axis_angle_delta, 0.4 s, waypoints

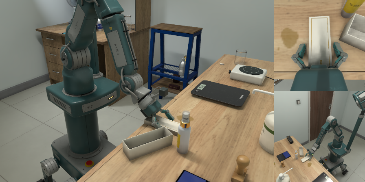R 554 15 868, 77 14 -63, 17 -98 0, 70. Camera 952 -548 1355, -62 64 -45, 72 70 -1

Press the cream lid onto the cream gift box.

position: 0.2 0.0 -0.3; gripper: 4.9
